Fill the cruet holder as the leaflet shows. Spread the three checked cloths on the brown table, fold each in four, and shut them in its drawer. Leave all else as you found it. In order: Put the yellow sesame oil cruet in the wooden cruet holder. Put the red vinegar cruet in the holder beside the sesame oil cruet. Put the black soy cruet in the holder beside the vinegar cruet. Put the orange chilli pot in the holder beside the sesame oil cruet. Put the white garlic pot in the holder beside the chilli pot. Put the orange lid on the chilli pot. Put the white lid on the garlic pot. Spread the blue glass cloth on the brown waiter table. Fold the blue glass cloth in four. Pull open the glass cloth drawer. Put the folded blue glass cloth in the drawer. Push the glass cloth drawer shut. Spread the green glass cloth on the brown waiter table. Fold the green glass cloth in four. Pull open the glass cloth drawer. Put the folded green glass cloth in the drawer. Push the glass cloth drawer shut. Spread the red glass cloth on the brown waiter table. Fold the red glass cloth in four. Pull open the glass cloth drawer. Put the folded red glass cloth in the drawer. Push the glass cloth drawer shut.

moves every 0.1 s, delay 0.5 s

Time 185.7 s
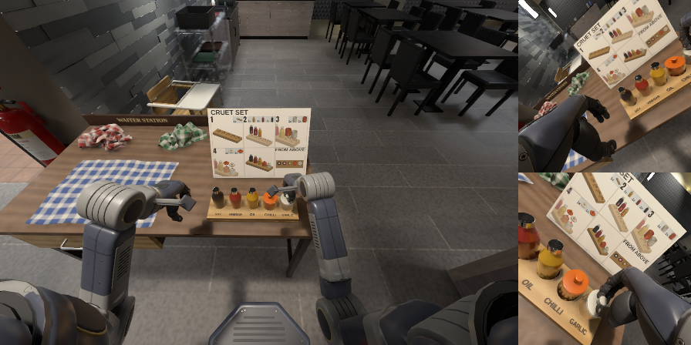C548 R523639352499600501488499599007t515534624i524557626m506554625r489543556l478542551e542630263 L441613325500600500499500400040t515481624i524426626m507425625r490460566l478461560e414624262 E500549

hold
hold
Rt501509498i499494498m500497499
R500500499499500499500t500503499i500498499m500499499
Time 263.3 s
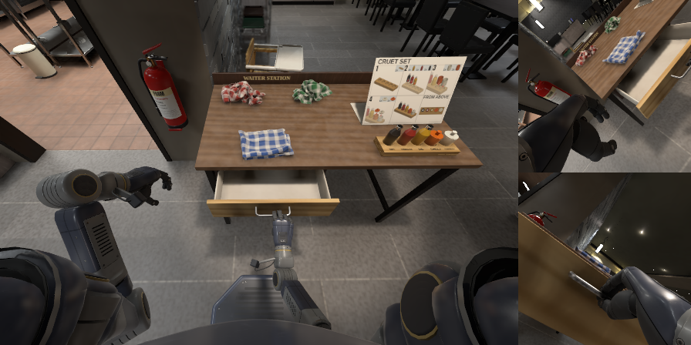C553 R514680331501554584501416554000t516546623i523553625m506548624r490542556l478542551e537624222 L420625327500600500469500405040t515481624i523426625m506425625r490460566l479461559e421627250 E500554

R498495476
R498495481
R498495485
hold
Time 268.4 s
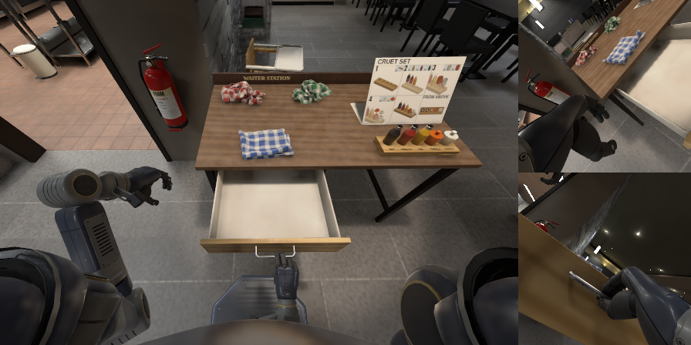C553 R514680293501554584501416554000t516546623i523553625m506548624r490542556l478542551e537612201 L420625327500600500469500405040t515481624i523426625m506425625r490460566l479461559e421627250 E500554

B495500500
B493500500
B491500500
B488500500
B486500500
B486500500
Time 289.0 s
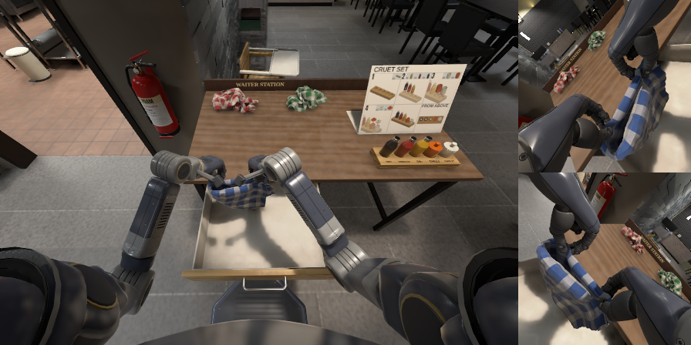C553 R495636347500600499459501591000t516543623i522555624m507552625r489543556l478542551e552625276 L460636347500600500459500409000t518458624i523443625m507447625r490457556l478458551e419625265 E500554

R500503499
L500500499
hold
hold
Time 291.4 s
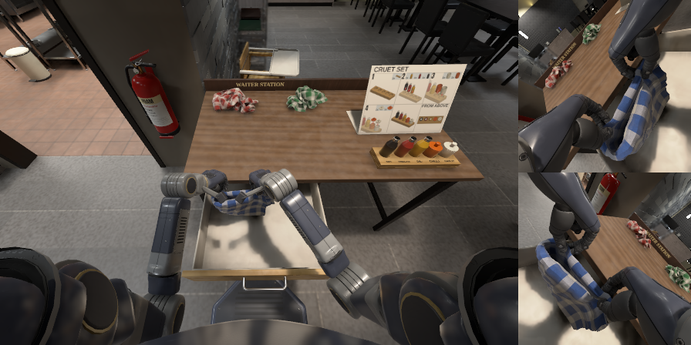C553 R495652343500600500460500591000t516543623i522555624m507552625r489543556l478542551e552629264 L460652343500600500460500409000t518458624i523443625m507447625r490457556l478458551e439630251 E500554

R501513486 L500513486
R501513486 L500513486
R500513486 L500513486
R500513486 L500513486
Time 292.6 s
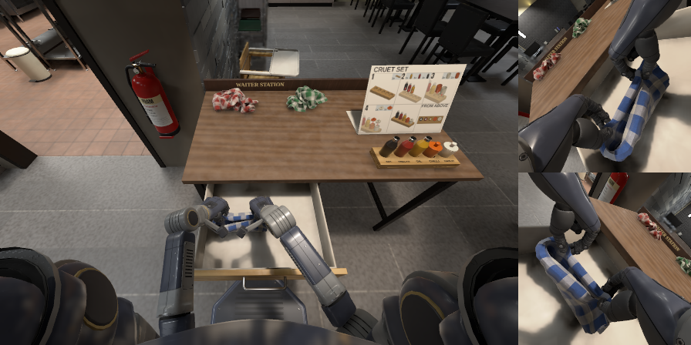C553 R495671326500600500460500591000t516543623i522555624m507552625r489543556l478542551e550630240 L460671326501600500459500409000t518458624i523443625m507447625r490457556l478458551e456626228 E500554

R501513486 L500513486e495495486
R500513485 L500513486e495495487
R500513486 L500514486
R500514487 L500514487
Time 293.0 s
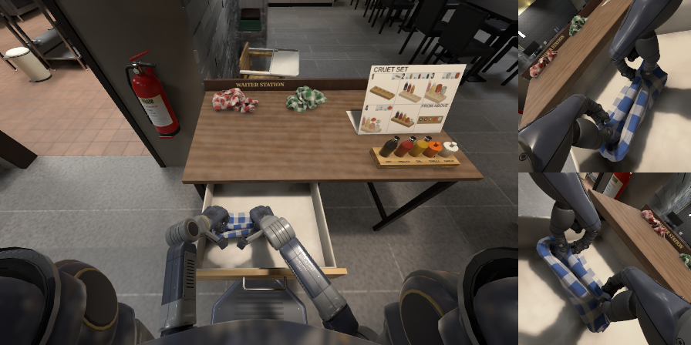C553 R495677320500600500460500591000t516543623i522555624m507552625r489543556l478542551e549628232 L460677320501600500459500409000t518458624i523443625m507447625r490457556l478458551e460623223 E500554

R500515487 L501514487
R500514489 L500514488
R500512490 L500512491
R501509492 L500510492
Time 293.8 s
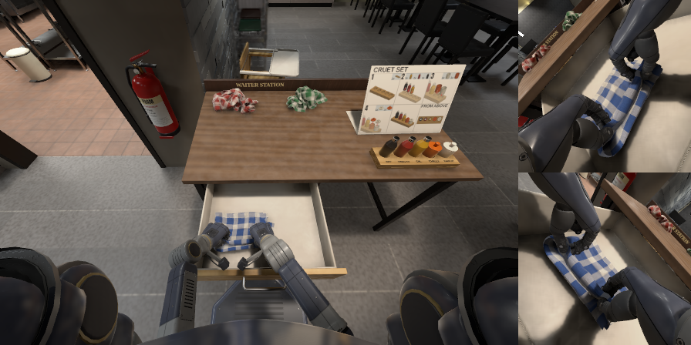C553 R494689309500600500459500591000t516543623i522555624m507552625r489543556l478542551e548625221 L460689309500600500459500409000t518458624i523443625m507447625r490457556l478458551e460618214 E500554

L500500500
hold
hold
hold
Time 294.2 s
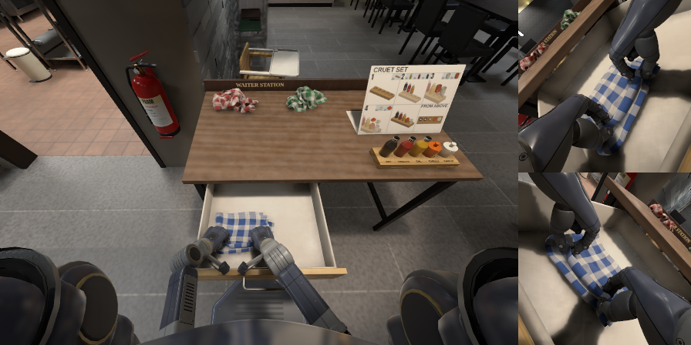C553 R495692307500600500460500591000t517543623i522556624m507552625r489543556l478542551e548624220 L460692307500600500459500409000t518458624i523443625m507447625r490457556l478458551e460618213 E500554

R500500501 L500500501
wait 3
Rt503527486i499487495m498487493r500500501 Lt502471485i498513495m498513493r500500501
Rt501510494i500498498m499499497r500499502l500499501 Lt500488494i499503498m499502497r500501502l500500502
Rt498489500i501511500m499513500r500498505l501499504 Lt498510500i500491500m502487500r500502505l501502506
Rt497479502i500516501m499519501r500498508l501498505 Lt497522502i500486501m502478503r500502508l501502505
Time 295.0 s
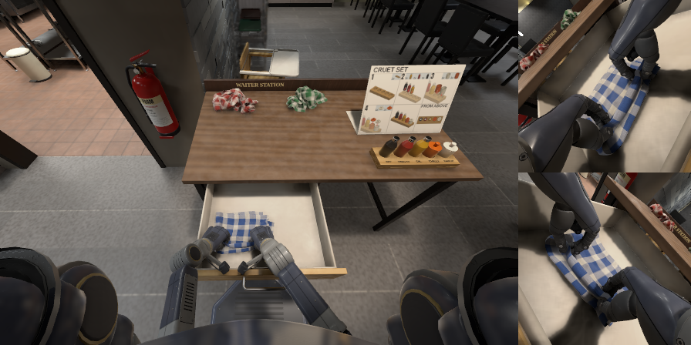C553 R495692307500600500460500591000t517543623i522555624m507552625r489543556l478542551e548624220 L460692307500600500459500409000t518458624i523443625m507447625r490457556l478458551e460618213 E500554

Rt497476502i500515501m499519501 Lt497525502i501486501m502480502l500501503
Rt499486501i500507501m500509501r500500504 Lt499514501i500492501m501490501r500500504l500500502
Rt500496500m500502500r500500502l500500502 Lt500504500i500498500m501498500r500500502
L500500499i500501500l500500502
Rl500500502 Lr500500501
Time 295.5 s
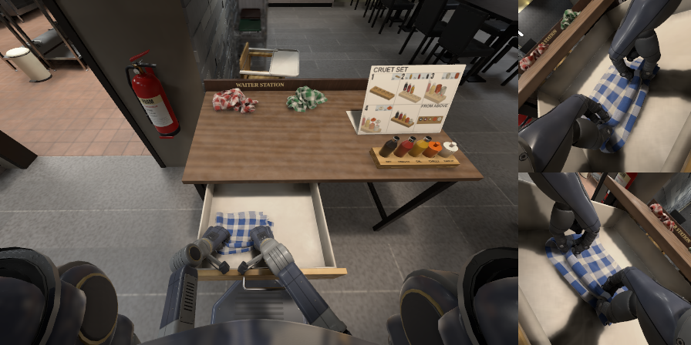C553 R495692307500600500460500591000t518543622i523557624m507554624r490542557l478541552e548624220 L460692307500600500459500409000t518455622i523441624m504449622r490458557l478458552e460618213 E500554

Rt500501500
Ll501501501
Rl501500501
hold
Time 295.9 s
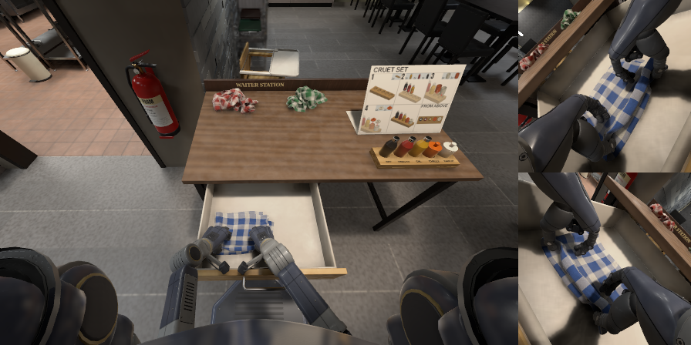C553 R495692307500600500460500591037t515521624i523572626m507573625r490540565l478540557e548624220 L460692307500600500459500409037t515479624i524427626m507427625r490460565l478460558e460618213 E500554

R500497499l501499501 L500497500
R500492499 L500492499
R500486498 L500485498
R500479498 L500477498e499496492
R501473497 L500471497e494496491
R503470497 L498466498
R507468498 L496464500
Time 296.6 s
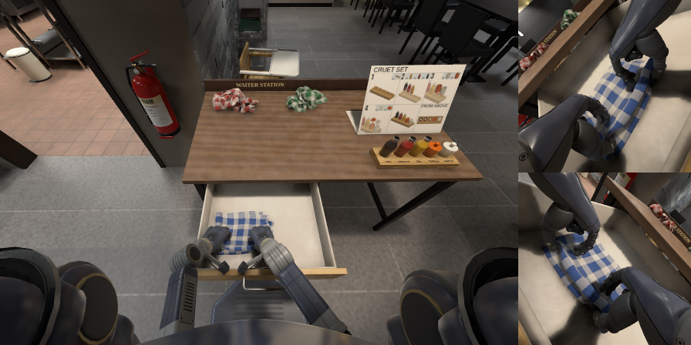C553 R495691307500600500460500591036t515522624i523572626m507572625r490540566l479539560e548624220 L460691307500600500459500409036t515478624i524428625m507428625r490460566l479461560e460618213 E500554

R511468499 L494464501
R513469499 L492464503
R515469499 L491464504
R517470499 L490465504500500500500
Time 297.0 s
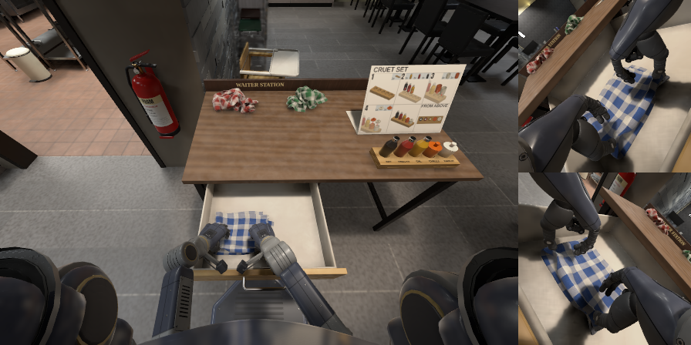C553 R495681306500600500460500591036t515522624i523572626m507572625r490540566l479539560e548623218 L459680306500600500459500409035t515478624i524428625m507428625r490460566l479461560e459616210 E500554

R519472498 L489465505500498500500
R521474497501502500500 L488466506500496500500
R523477495503504501500 L486467508500493500500
R525479492505506501500 L485467509500491500500
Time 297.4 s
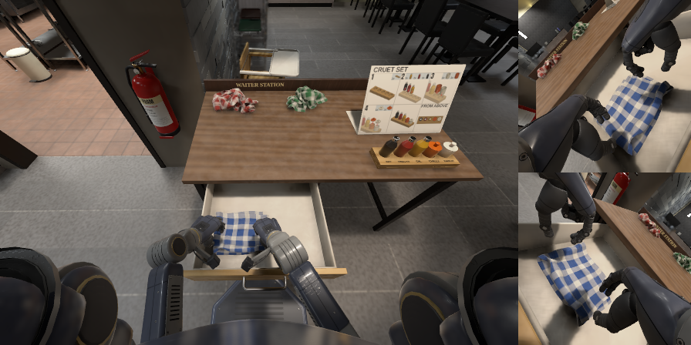C553 R499668306500600500460500591036t515522624i523572626m507572625r490540566l479539560e549622215 L457666307500600500459500409035t515478624i524428625m507428625r490460566l479461560e458616210 E500554

R527481491506507501500 L485467510500490500500
R528483491507507502500 L484468510500490501500
R529483491507507502500 L484468510500490501500
R528484491506507501500 L485470510500491500500
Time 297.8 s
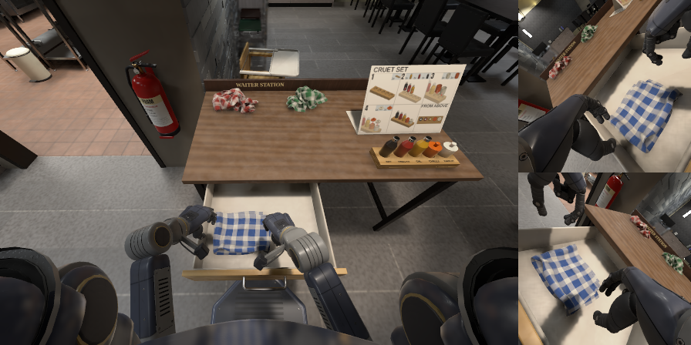C553 R508654305499600502461498592036t515522624i523572626m507572625r490540566l479539560e549620211 L451649310500600500463500407035t515478624i524428625m507428625r490460566l479461560e457620215 E500554

R524486492505506501500 L487474509500492500500
R518489494504505501500 L490479507500494500500
R512493496503504501500 L493486504500496500500
R507496497 L496492502500497500500
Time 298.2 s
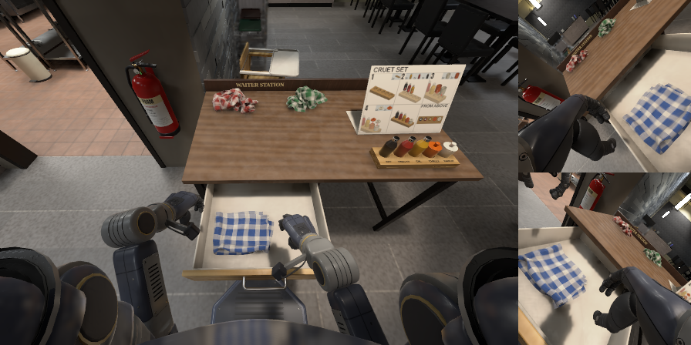C553 R520646301497599511471488595036t515522624i523572626m507572625r490540566l479539560e550610199 L444634315500600500477500403035t515478624i524428625m507428625r490460566l479461560e453626227 E500554

hold
hold
hold
hold
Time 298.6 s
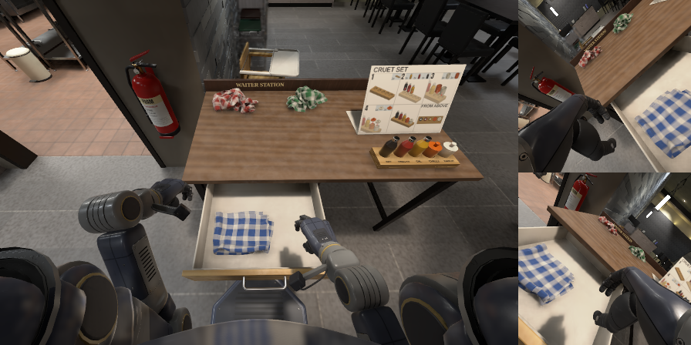C553 R530640299497598519480481596036t515522624i523572626m507572625r490540566l479539560e552598188 L439624318500600501488501401035t515478624i524428625m507428625r490460566l479461560e446630243 E500554

hold
R500500499
hold
R500500499
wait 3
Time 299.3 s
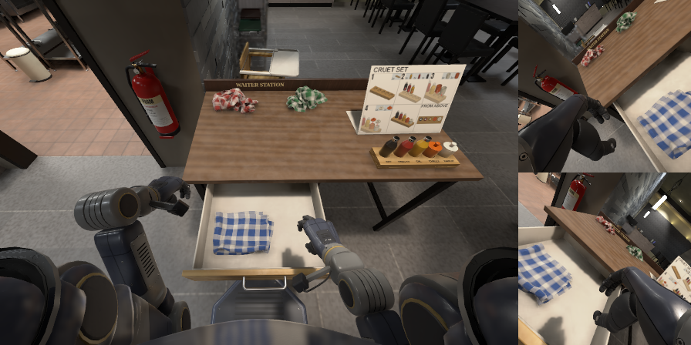C553 R531640298496598519481480596036t515522624i523572626m507572625r490540566l479539560e552596187 L439622318500600501490501400035t515478624i524428625m507428625r490460566l479461560e444630246 E500554

Re516502503
Re529503506
Re532503508
Re531502509
Re531502511
Re530502512
Re530501514
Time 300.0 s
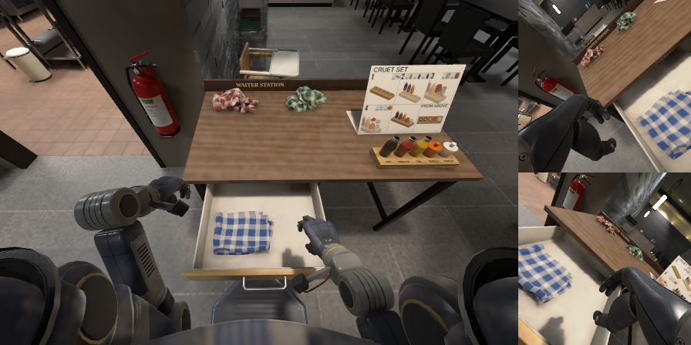C553 R531640298497598519481480596036t515522624i523572626m507572625r490540566l479539560e555596187 L439622318500600501490501400035t515478624i524428625m507428625r490460566l479461560e445630246 E500554

Re530500516
Re529500517
Re529499519
Re529499521
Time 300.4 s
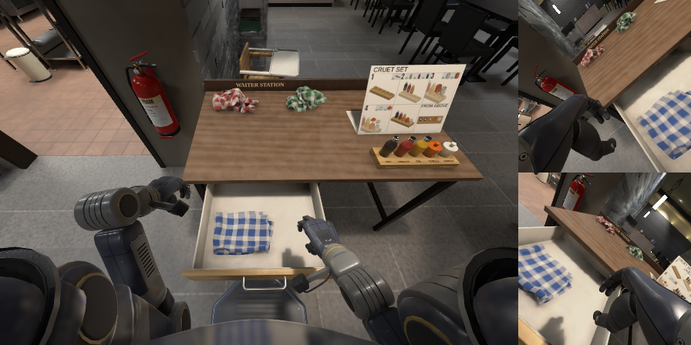C553 R531640298496598519481480596036t515522624i523572626m507572625r490540566l479539560e569597191 L439622319500600501490501400035t515478624i524428625m507428625r490460566l479461560e444630246 E500554

Re528498523
Re527497526
Re527497528
Re525496529
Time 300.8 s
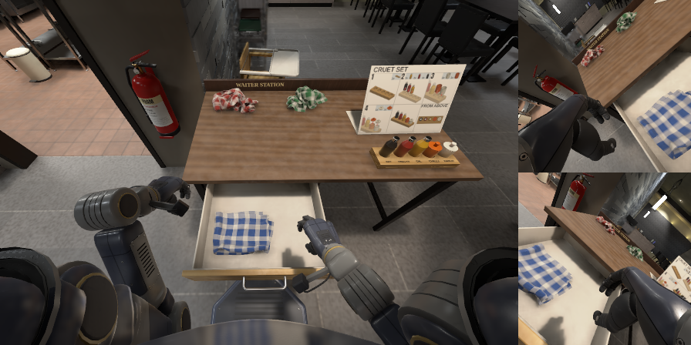C553 R531640298496598519481480596036t515522624i523572626m507572625r490540566l479539560e582597198 L439622318500600501490501400035t515478624i524428625m507428625r490460566l479461560e444630246 E500554

Re524495531
Re522495534
Re520494535
Re518493537
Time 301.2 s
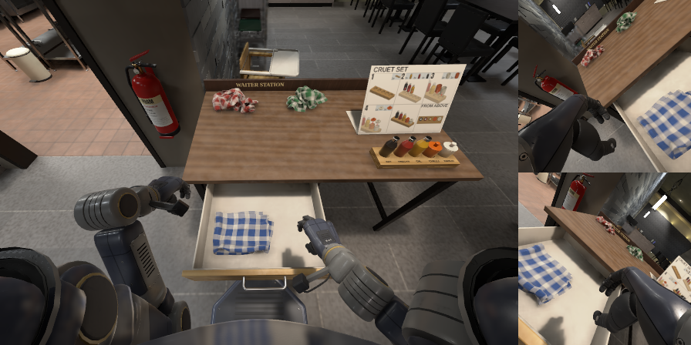C553 R531640298496598519481480596036t515522624i523572626m507572625r490540566l479539560e595596208 L439622318500600501490501400035t515478624i524428625m507428625r490460566l479461560e444630246 E500554

Re516492539
R500501496t500505500i500494500m500495500e512492530
R501504490502501500500e507492509
R502508481504501500500t500504500i500493499m500495500e503490492
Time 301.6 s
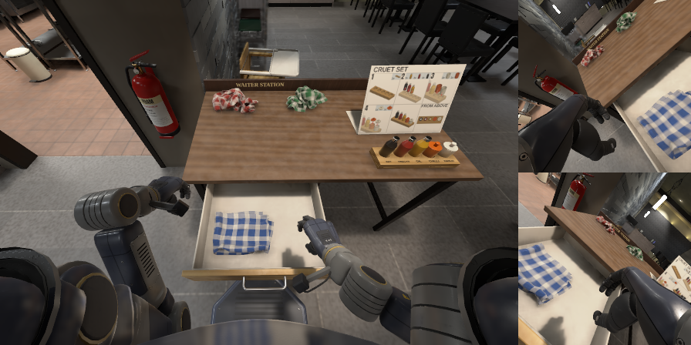C553 R531640298496598519481480596036t515522624i523572626m507572625r490540566l479539560e606594222 L439622318500600501490500400035t515478624i524428625m507428625r490460566l479461560e444630246 E500554

R502512471505501501500t500504500i500493499m500495500e504488490
R503515463506502501500t500504500i500495500m500495500e503489490
R504517458508502501500t500504500i500496500m500495500e501493490
R503519457508502502500t500504500i500496500m500495500e499504503
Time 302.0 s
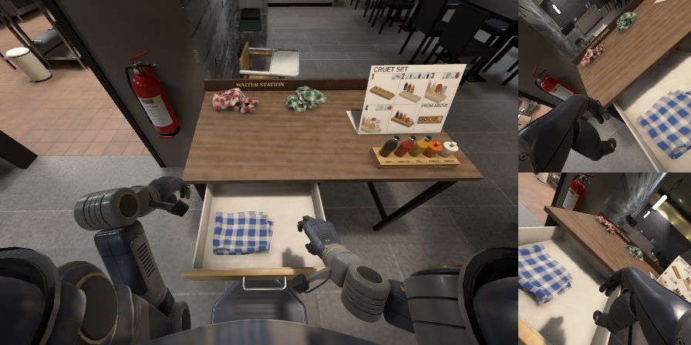C553 R531640297496598519481480596033t515523624i524571626m507571625r490540566l479539560e613590237 L439622318500600501490500400035t515478624i524428625m507428625r490460566l479461560e444630245 E500554

R502524461508501502500t500504500i500495500m500495500e495517516
R501529471508501502500t500504500i500496500m500495500e490525515
R500536482507502502500t500504500i500495500m500495500e486526504
R500542491506502501500t500504500i500495500m500495500e483526496
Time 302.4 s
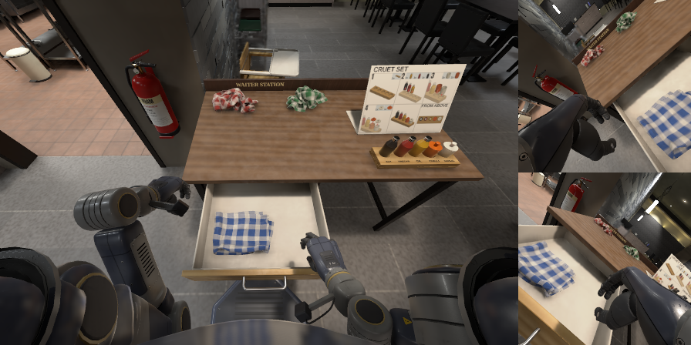C553 R532645286496596527483473595019t515529624i524562625m507564625r490540566l479539560e615585234 L439622318500600501490501400035t515478624i524428625m507428625r490460566l479461560e444630246 E500554

R500546497506502500500t500505500i500495500m500495500e481526494
R500545500506502500500t500505500m500496500e479526496
R500539501505502500500t500505500
R500530501503502500500t500502499i500498499
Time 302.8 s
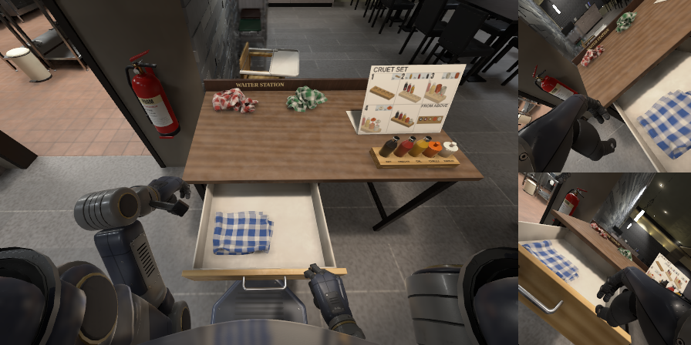C553 R533654272494592538486462591010t515533624i524557625m507558625r490540566l479539560e612591237 L439622319500600501490501400035t515478624i524428625m507428625r490460566l479461560e444630246 E500554

R500521500502501500500t501510496i499494498m499495497r500500499l500500499
R500512499t502520492i497490496m499490495r500500497l500500497
R500504499500500500500t501514495i498493498m499493497l501500497
R500501500t500504499i499498499m500498499r500500497l501501497
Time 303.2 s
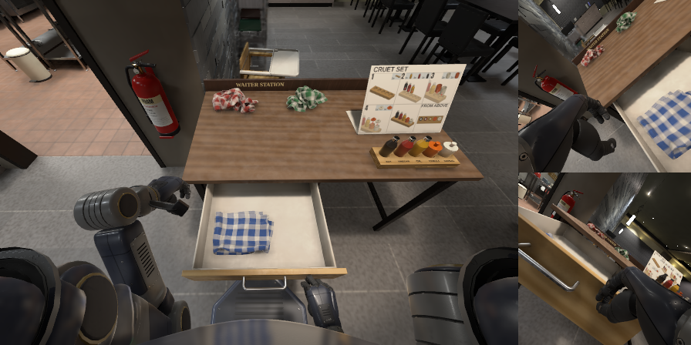C553 R533675269494587549490451587000t515539624i524551626m507552625r490540566l479539560e604603235 L439622319500600501490501400035t515478624i524428625m507428625r490460566l479461560e444630246 E500554

Rt500501499i499498499m500499499r500500497l501501497
Rt500502499i499499499r500500497
Rm499500500r500501498l500501499
R500499501r500502499
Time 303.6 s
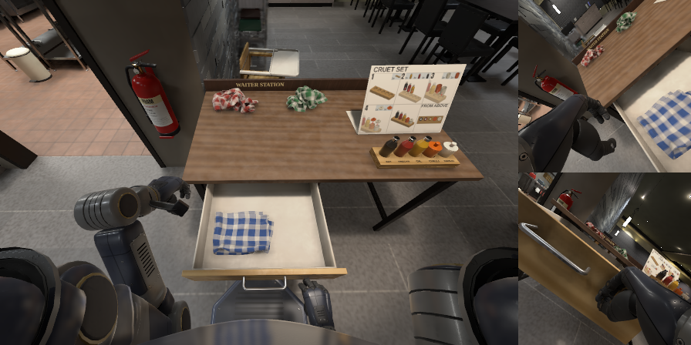C553 R533685269495585552491447585000t515543623i524549625m506549624r490540565l479539558e599608235 L439622318500600501490501400035t515478624i524428625m507428625r490460566l479461560e444630246 E500554

R500500504501500500500i501501500
R500500510m500499500r500501500
R499500515502500500500t501504499
R499500520503501500500i500502500
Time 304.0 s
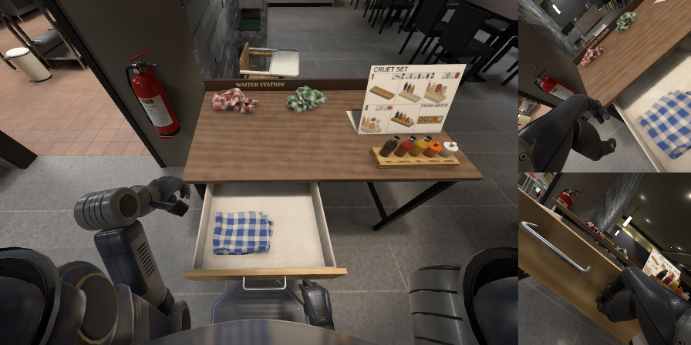C553 R533685269495585552492448585000t515540624i523548625m507549624r490540561l479540555e598609235 L439622318500600501490501400035t515478624i524428625m507428625r490460566l479461560e444630246 E500554

R499501527502501500500t500504499r500500501l500499501
R499501530502500501500m500504501
R499501530502501501500t500505498r500499501
R499500530502501500500
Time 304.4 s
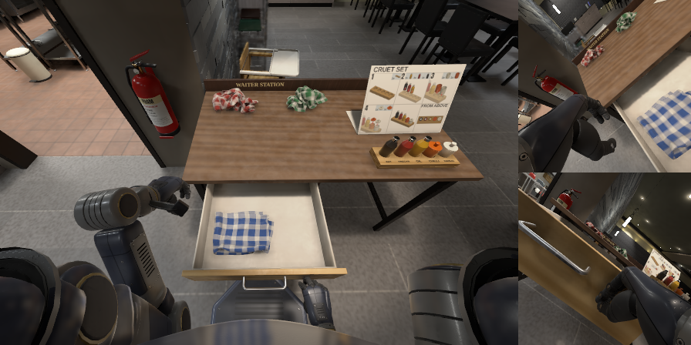C553 R534685271495585553491447584000t514540624i523548625m505549625r490541560l479541554e599608235 L439622318500600501490501400035t515478624i524428625m507428625r490460566l479461560e444630246 E500554

R500500529503501500500t501505498
R500500529503501500500
R500500529502501500500m500505501r500501500
R500500529502501501500
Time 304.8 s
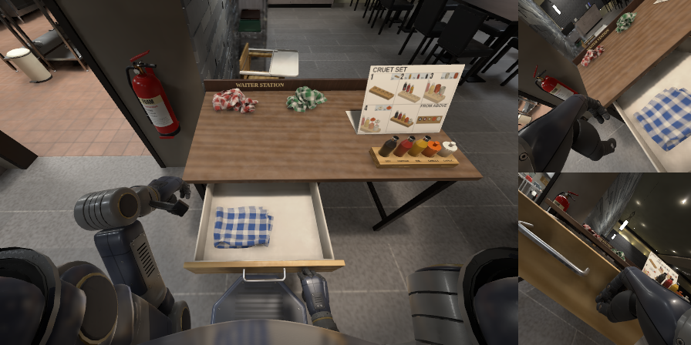C553 R533685280494582557492442581000t515538625i523547625m505545624r490541561l479540555e598609238 L439622319500600501490501400035t515478624i524428625m507428625r490460566l479461560e444630247 E500554

R500500529503502501500
R500500529503502500500m500507502r500500499
R501500529503501500500
R501500529503501500500t501505498
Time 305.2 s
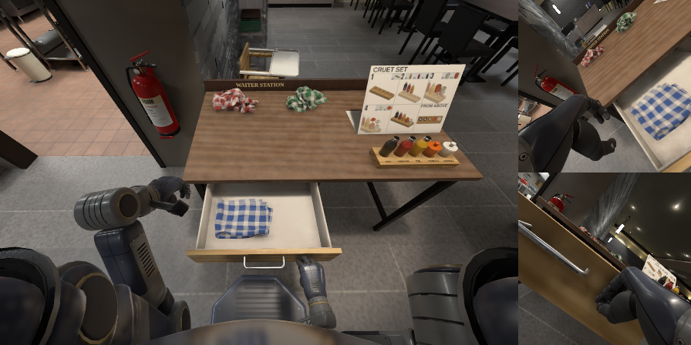C553 R533685289495579561493438578000t515538624i523547625m505544623r490541561l479540555e597611239 L439622319500600501490501400035t515478624i524428625m507428625r490460566l479461560e444630246 E500554

R501500529503502500500
R501500529503501501500m500509504
R501500529504501501500
R502500529504502500500
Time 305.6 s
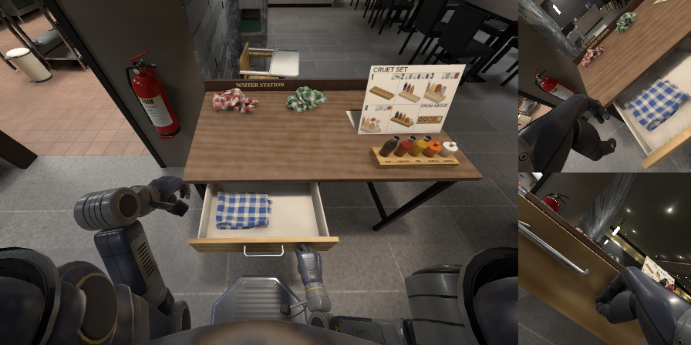C553 R533685301496575566495434575000t515538624i523547625m505542622r490541561l479540555e595613240 L439622319500600501490501400035t515478624i524428625m507428625r490460566l479461560e444630246 E500554

R502500529504502500500
R502500529504501500500t500505498i502504501
R502500529504501500500i502505501
R502500529504502500500
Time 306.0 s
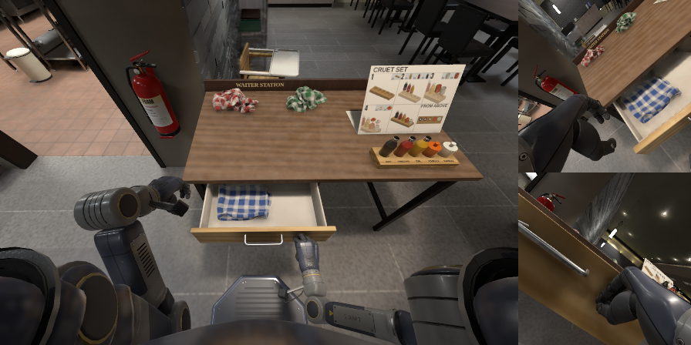C553 R533685311496572570496430572000t515537624i522546624m505541620r490541560l479540555e592615242 L439622319500600501490501400035t515478624i524428625m507428625r490460566l479461560e444630246 E500554

R502500529504502500500
R502500529504502500500
R502500529504502501500t500505498i502506501
R502500529504501501500i502507501
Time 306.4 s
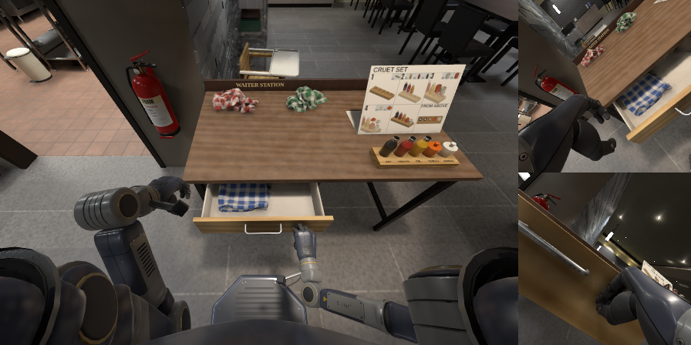C553 R533685321497568574497426567000t515537624i522545624m505541621r490541560l479540555e589618244 L439622319500600501490501400035t515478624i524428625m507428625r490460566l479461560e444630246 E500554

R502500528504501500500m500509504e482509502
R502500528504502500500t500505499e478509501
R502499528504502500500t500504499i503508502e476509501
R502499526504502500500i503508502e474509500
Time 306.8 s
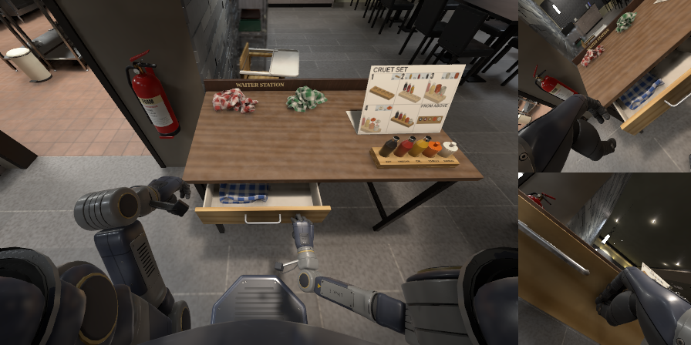C553 R533685332498563577498423563000t515536624i522544623m505542621r490541560l479540555e583621246 L439622319500600501490501400035t515478624i524428625m507428625r490460566l479461560e444630246 E500554

R503499523504502500500e473509498
R503499518503501500500i503509502e476507498
R503499513i503509502e481505498
R503499508t500504498i503509502
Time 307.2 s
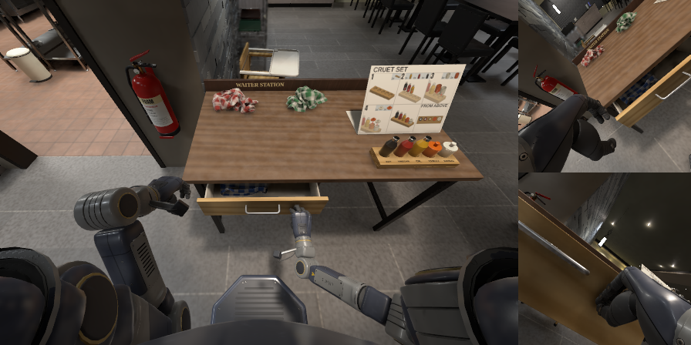C553 R533685342499559581499419559000t515536623i522544623m505543621r490541560l479540555e576625247 L439622319500600501490501400035t515478624i524428625m507428625r490460566l479461560e444630246 E500554

R503499505501501500500t500503498i503509502
Ri503509502
Ri503509502
Ri503510502
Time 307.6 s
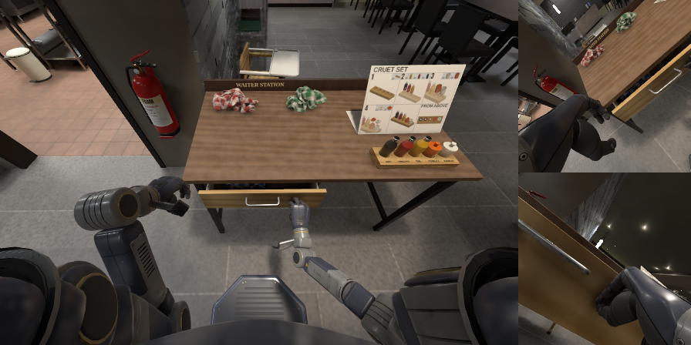C553 R533685351500555584499416555000t514536624i522543623m505544621r490541560l479540555e566628247 L439622319500600501490501400035t515478624i524428625m507428625r490460566l479461560e445630246 E500554

Ri503510502
Ri503510502e491502495
Ri503510502e486502492
Rt500503499i503510502e487502494
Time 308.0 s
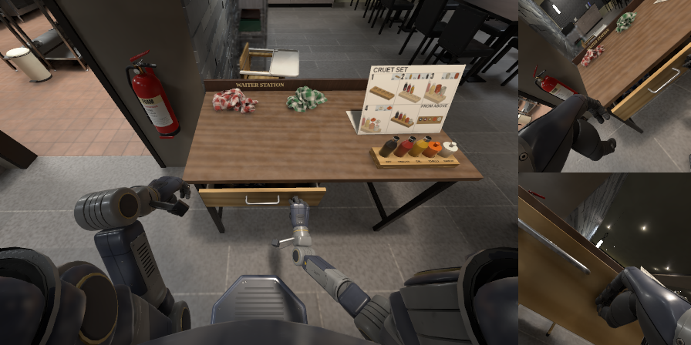C553 R533685352500554584500416554000t514535623i522543623m505544621r490541560l479540555e564629247 L439622319500600501490501400035t515478624i524428625m507428625r490460566l479461560e445630246 E500554

Ri503510502m500506503e488502495
Ri503510502
Ri503510502e490501497
Ri503510502
Ri503510502e490501498
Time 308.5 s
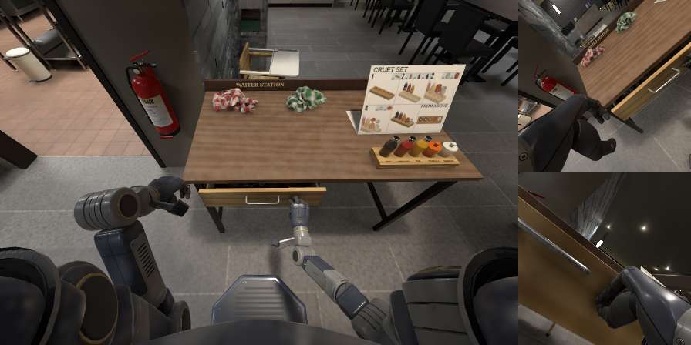C553 R533685352500554584500416554000t514535623i522544623m505544621r490541560l479540555e561629245 L439622319500600501490501400035t515478624i524428625m507428625r490460566l479461560e445630246 E500554

Ri503510502m500505503
Ri503509502e491501499
Ri503510502
Ri503509502e492501500
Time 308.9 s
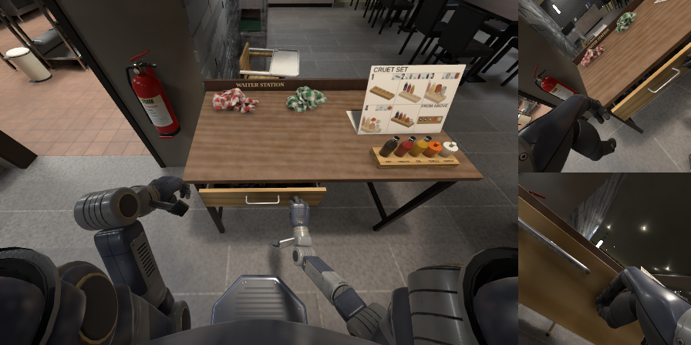C553 R533685352500554584499416554000t514535623i522544623m505544622r490541560l479540555e558629243 L439622319500600501490501400035t515478624i524428625m507428625r490460566l479461560e445630246 E500554

Ri503510502
Ri503509502
Ri503509502e492501500
R501499505i503509502m500504502
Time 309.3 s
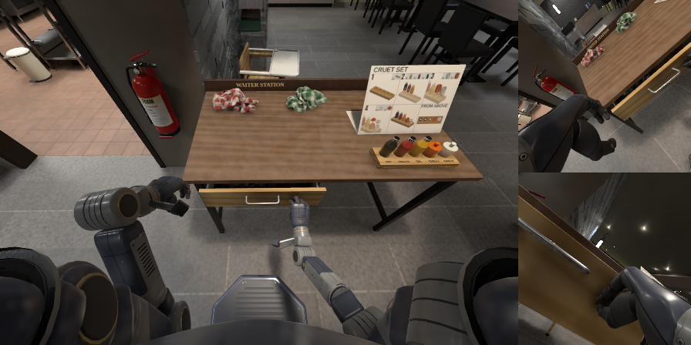C553 R533685352500554584499416554000t514536623i522544623m505545622r490541560l479540555e555629242 L439622319500600501490501400035t515478624i524428625m507428625r490460566l479461560e445630246 E500554

R501498506i503509502
R501498508i503509502
R501498510i503509502m501503502
R501499512i503509502
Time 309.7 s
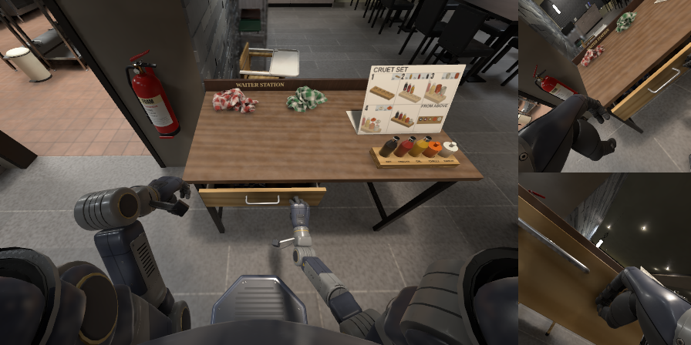C553 R533685352500554584499416554000t514536623i523544624m505545622r490541560l479540555e554629241 L439622319500600501490501400035t515478624i524428625m507428625r490460566l479461560e445630246 E500554

R501499512i503510502
R501499512i503510502
R501499512i503510502
R501499513i503510502
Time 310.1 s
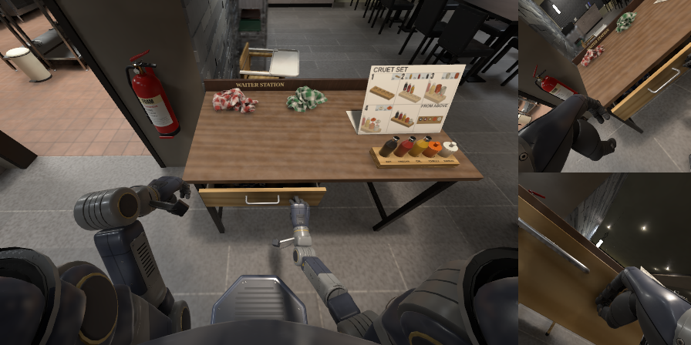C553 R533685352500554584499416554000t514536623i522544623m505545622r490541560l479540555e552630241 L439622319500600501490501400035t515478624i524428625m507428625r490460566l479461560e445630246 E500554

R501498513i503510502
R501498512500501501500i503510502
R501498512i504510502
R501498512i504510502
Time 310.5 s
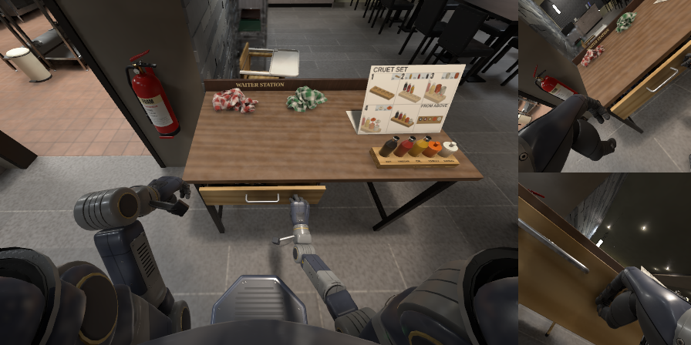C553 R534685354500554584500416554000t514535623i522544623m506544622r490541560l479540555e551630242 L439622319500600501490501400035t515478624i524428625m507428625r490460566l479461560e444630246 E500554

R502499512i503510502
R502499512i503510502
R502499513i503510502
R502499513i504510502
